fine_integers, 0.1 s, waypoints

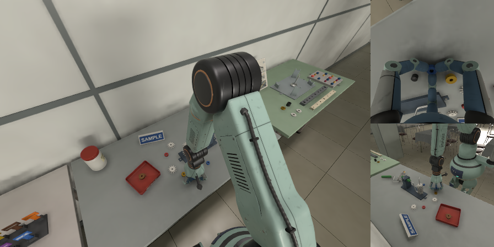R 338 32 6, -1 0 -100, 61 79 -1, 15, tips 0 -17 131, 13 7 131, -13 8 131. Base. Camera 47 182 754, 65 -24 -73, -35 -94 0
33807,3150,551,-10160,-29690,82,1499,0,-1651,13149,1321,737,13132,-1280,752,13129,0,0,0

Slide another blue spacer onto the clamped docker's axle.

33762,3149,1752,-9937,-29763,80,10,0,-1250,12901,697,434,12685,-641,402,12703,-70,32,0
